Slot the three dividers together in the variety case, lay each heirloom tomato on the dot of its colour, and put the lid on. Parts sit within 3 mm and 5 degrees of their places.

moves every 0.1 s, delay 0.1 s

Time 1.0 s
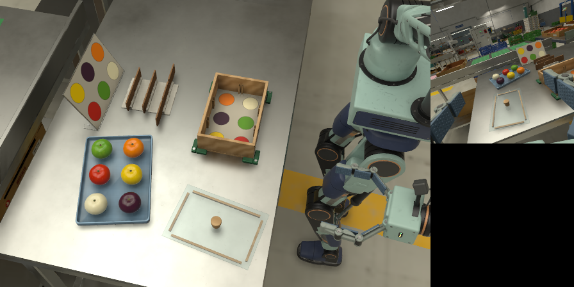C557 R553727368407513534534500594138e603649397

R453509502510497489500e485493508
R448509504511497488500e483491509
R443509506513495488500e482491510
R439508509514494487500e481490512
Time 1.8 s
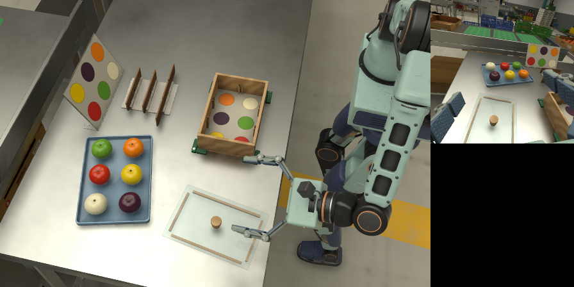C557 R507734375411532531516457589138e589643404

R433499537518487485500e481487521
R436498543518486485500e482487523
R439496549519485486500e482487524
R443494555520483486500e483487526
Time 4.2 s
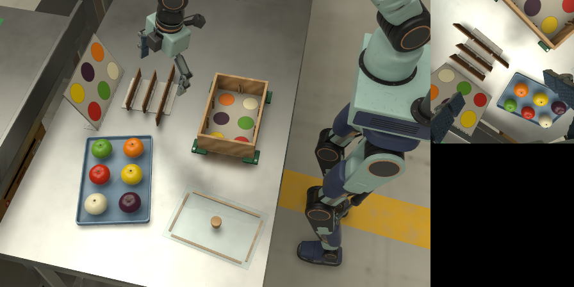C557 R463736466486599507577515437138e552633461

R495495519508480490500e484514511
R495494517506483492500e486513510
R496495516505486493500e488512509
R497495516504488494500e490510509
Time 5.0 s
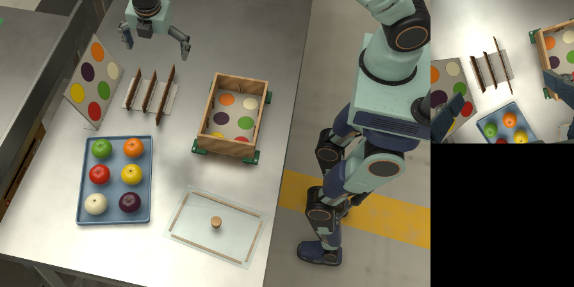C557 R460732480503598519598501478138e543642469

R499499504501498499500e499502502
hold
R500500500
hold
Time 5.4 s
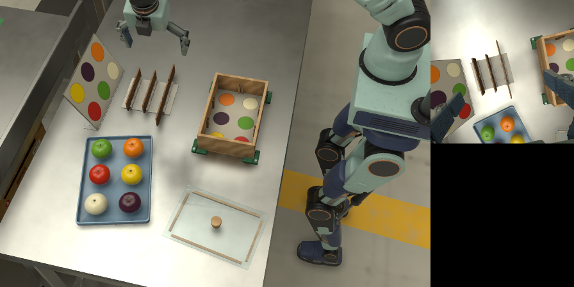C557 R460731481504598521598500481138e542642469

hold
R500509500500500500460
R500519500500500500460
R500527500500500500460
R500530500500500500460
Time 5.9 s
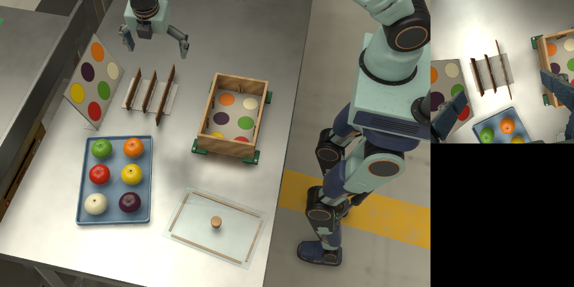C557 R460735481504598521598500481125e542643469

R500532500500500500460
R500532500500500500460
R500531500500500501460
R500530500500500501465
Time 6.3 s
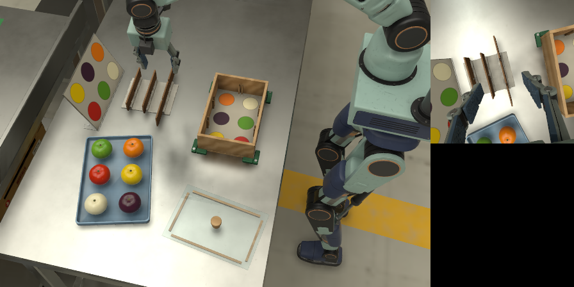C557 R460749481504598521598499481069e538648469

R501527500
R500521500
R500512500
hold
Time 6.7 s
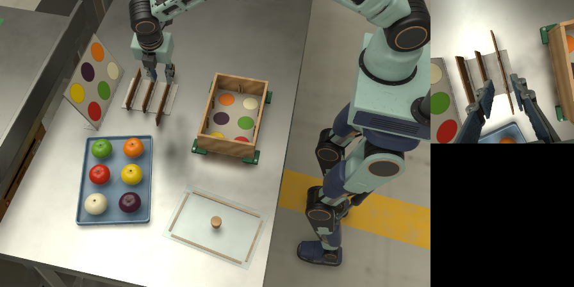C557 R460760481504598521598500481034e535652469

hold
hold
R501510503
R502521506
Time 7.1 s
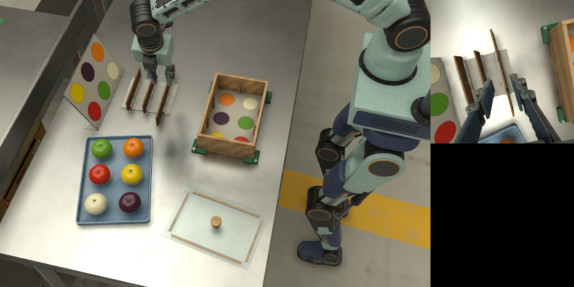C557 R460762481503598521598500481034e535652469

R502529507
R501531505
R501528502
R500522501
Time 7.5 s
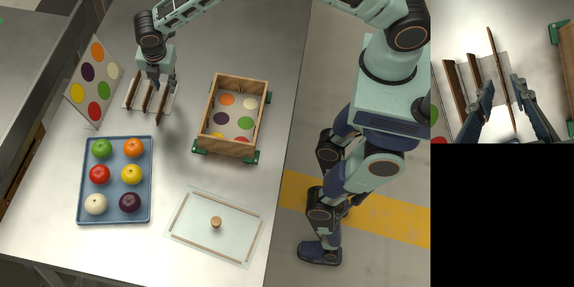C557 R461774484504598520598500481034e532657470

R500512500
R500504500
hold
R500500500500500500466
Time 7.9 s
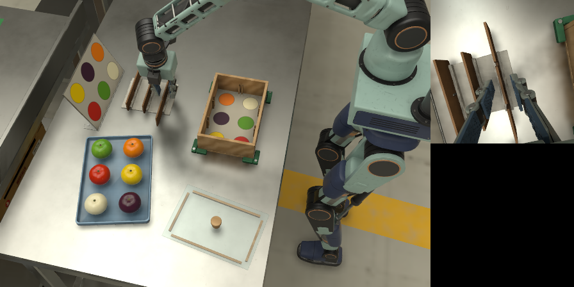C557 R461779484504598521598500481034e531661470

hold
hold
hold
hold
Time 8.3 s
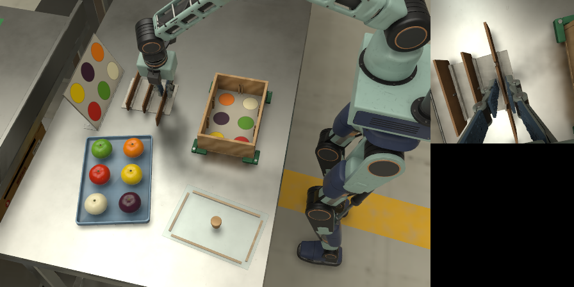C557 R461779484504598521598500481003e531661470

hold
hold
hold
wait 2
R500489500
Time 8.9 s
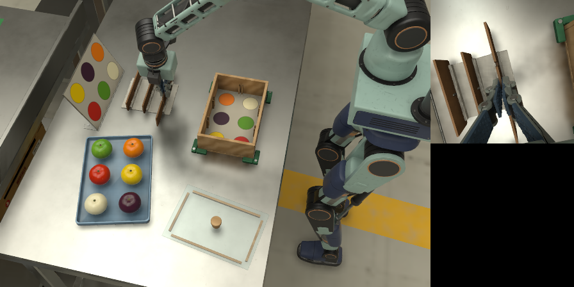C557 R461779484504598521598500481003e531661470

R500477500
R500463500
R502455499
R509456496500501499500
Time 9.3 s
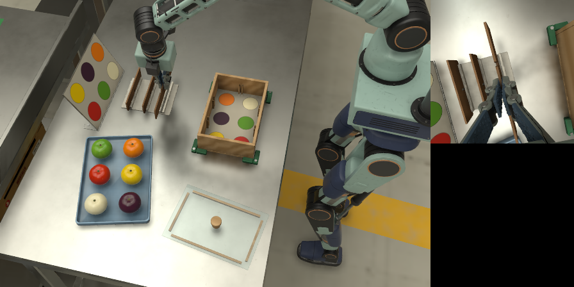C557 R461764484503598520598501481003e535653470

R519465492
R532480487
R542493482
R547501480500501499500
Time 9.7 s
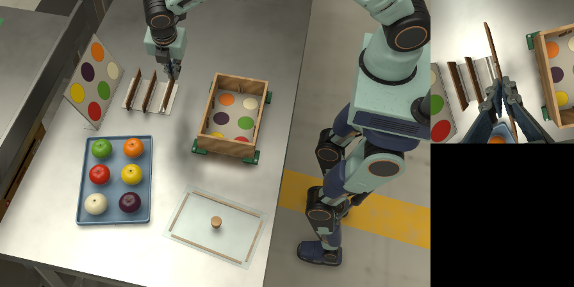C557 R471754479504598520598501481003e542642469

R548504480
R549506480499501499500e525478488
R549505480e525481488
R547505480500501499500
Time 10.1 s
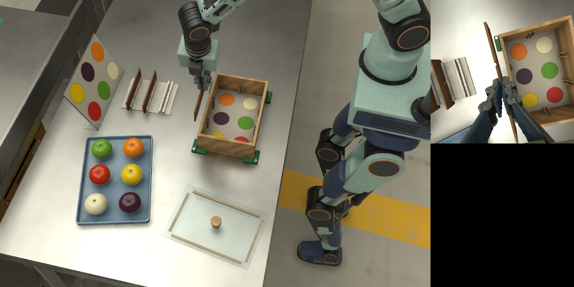C557 R492756471504598520598500480003e554631464

R545505481
R536504485
R525503490
R512502495
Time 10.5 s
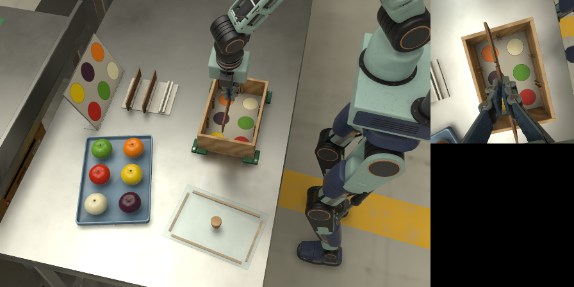C557 R511758463504598520598500479003e565624460

hold
hold
hold
R500504500
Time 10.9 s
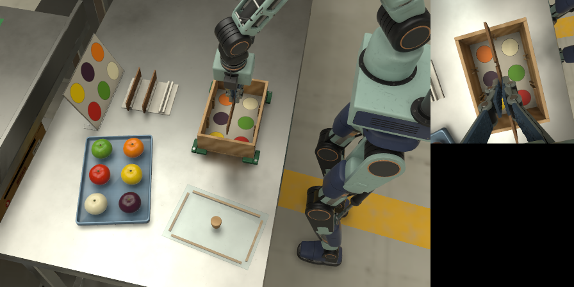C557 R512759462505598520598499479003e565624460

R499509500500501500500
R499512500
R500512500
R500515500
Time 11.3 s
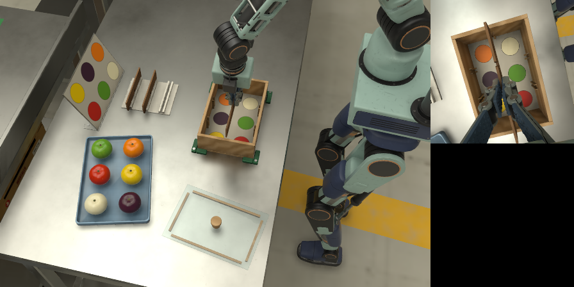C557 R511763462505598520598499478003e562626460

R500518500
R500521500
R501522500
R500521499500500501500
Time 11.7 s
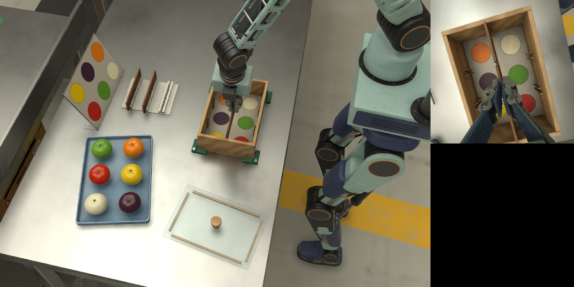C557 R511772462505598520598499478003e556631458

R500519499
R500515500
R500511500
R500505500
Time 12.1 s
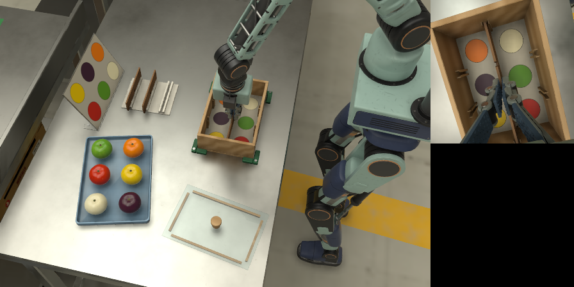C557 R511778462505598520598500478003e552634456

R500502500
hold
hold
R500502500500500500528
hold
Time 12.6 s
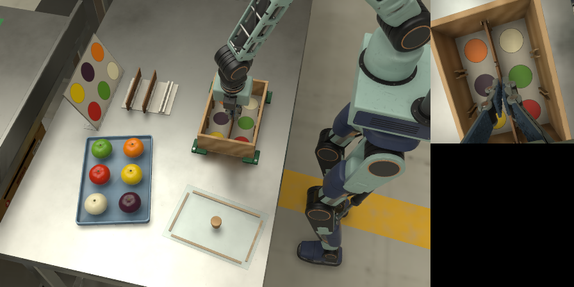C557 R511779462504598520598500478003e552635456

hold
hold
hold
hold
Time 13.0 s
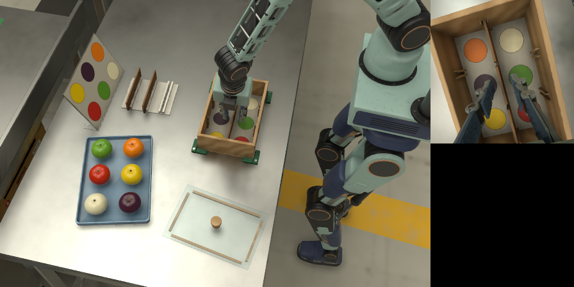C557 R511779462504598520598500478034e551635456

R500497500
R500493500
R500485500
R500477500
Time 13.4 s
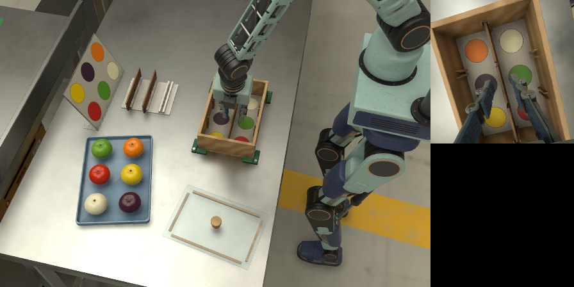C557 R511776462504598520598500478034e554633457

R500470500
R500465500
R495464501
R488471504
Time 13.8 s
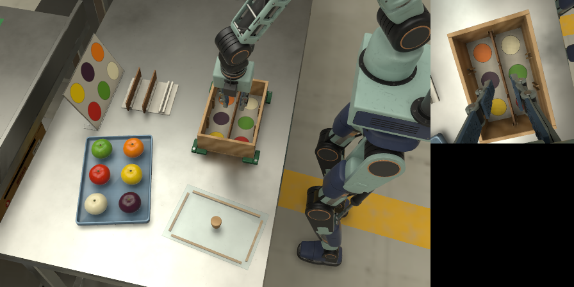C557 R511761462504598520598501478034e563625460

R475483507501499499500
R461494511
R452501513
R448504515501500500500
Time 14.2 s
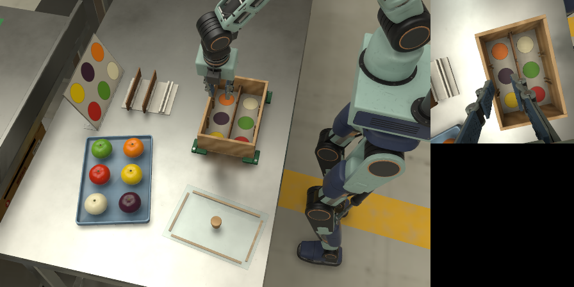C557 R498757466505598521598500479034e560627462

R448505515502499500500
R449505515
R449505515501499501500
R449505515502499501500
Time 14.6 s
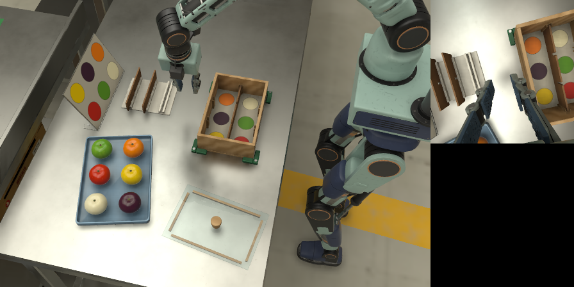C557 R476759473506597523598499479034e546639464

R449505514
R449504514501499501500
R457504513501499501500
R467503510
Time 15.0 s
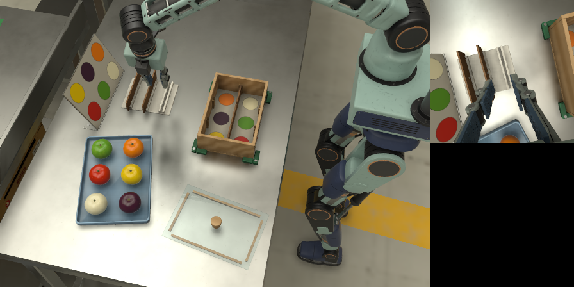C557 R455760479506597524598499480034e533657466

R480502505
R491500501
R498499500
hold
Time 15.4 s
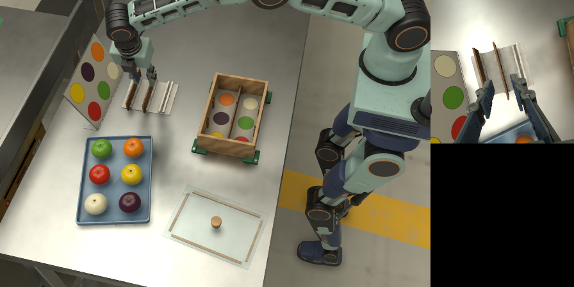C557 R447761481506597525598499481034e528668468

hold
R500511501
R500522501
R500530502
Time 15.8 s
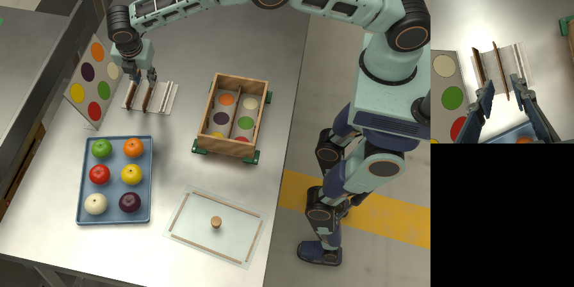C557 R448764481505597525598500481034e527668468

R500531501
R500528501
R500522500
R500512500
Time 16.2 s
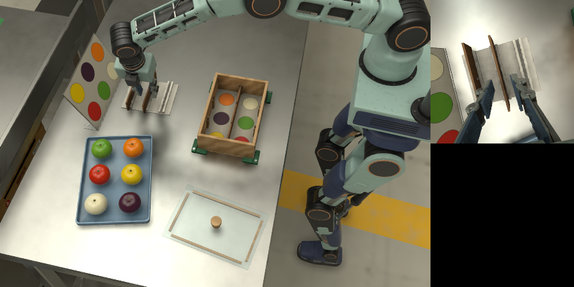C557 R448778481505597525598500481034e525676468

hold
R500500500
R500500500500500500466
hold
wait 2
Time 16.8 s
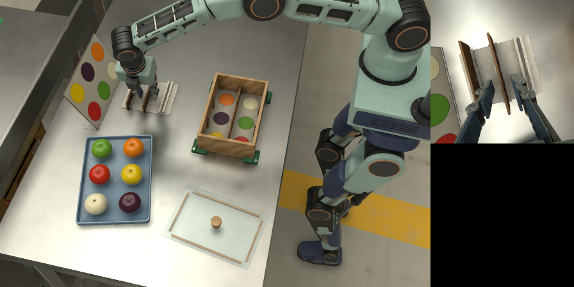C557 R448779481505597525598500481034e525677468

hold
hold
hold
hold
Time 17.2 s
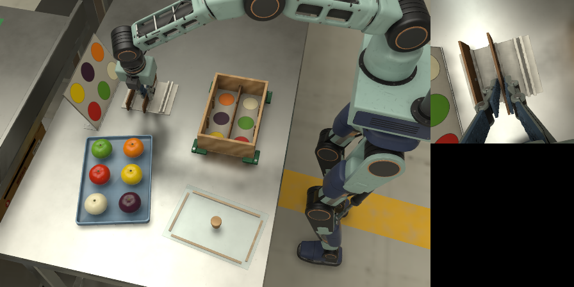C557 R448778481505597525598500481003e525677468

hold
hold
hold
hold
R500490500
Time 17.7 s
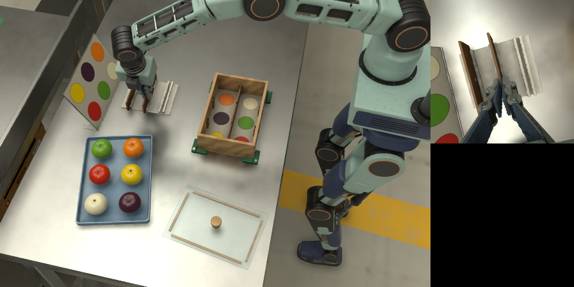C557 R448779481505597525598500481003e525677468

R500478500500499500500
R500464500500496500500
R501456500500491500500
R506458497500484500500
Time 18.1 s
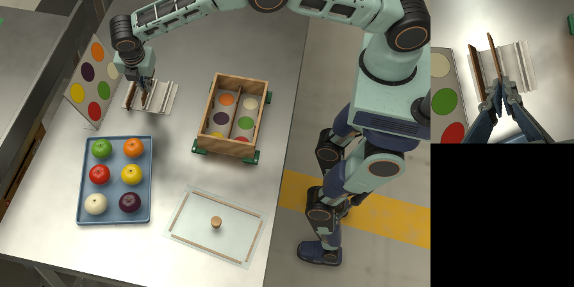C557 R448765481503597525599500488003e528667468

R515465494500477500500e522453497
R527478488500474500500e529449496
R537489484500473499500
R543498482501473499500
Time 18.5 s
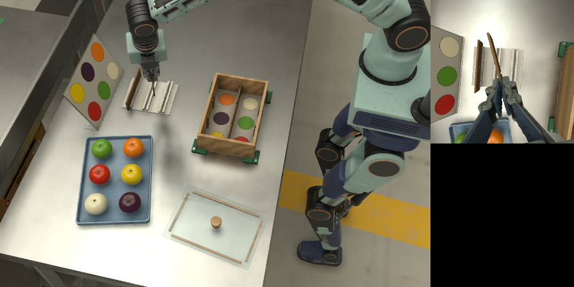C557 R456755478494597525598501520003e536651467

R547502481500474499500
R548504480500475499500
R548504481500475499500
R548505480500474498500
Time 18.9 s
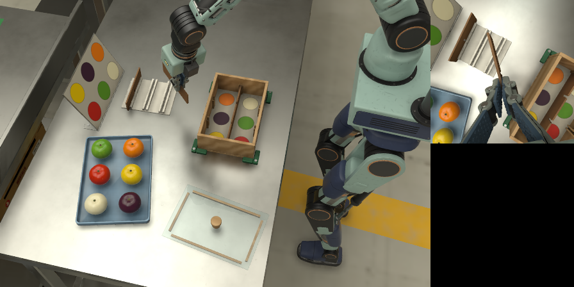C557 R476755469485596522582500557003e551634467

R548505481500474498500
R548505480500475499500
R548504480500475499500
R547504480500474499500
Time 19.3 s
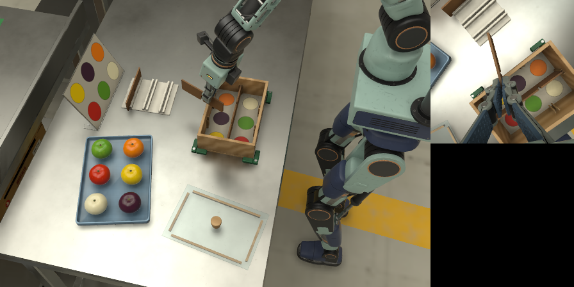C557 R497757460478596515554499584003e564624467

R543504482500476498500
R534503486500482498500
R523502491499488499500
R511502495499494499500
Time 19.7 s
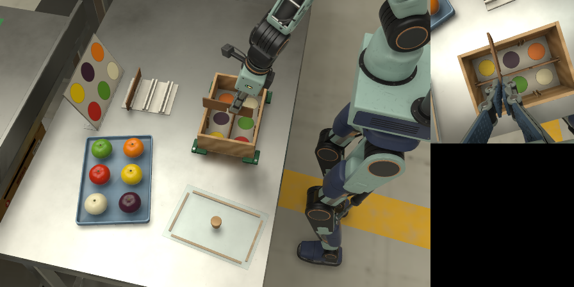C557 R513758453475597508525499597003e575618467

R504501499
hold
R499500500500500500500
R499501500
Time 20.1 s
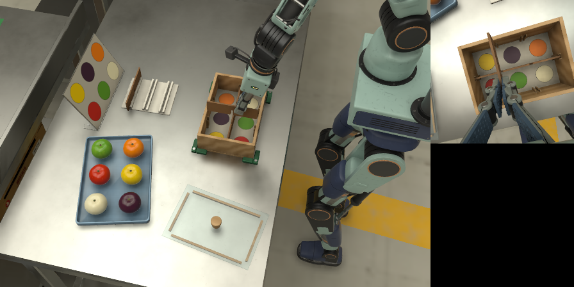C557 R515759453476597506522499597003e576618467

R500506500
R500511500500500501500
R500514500
R500516500
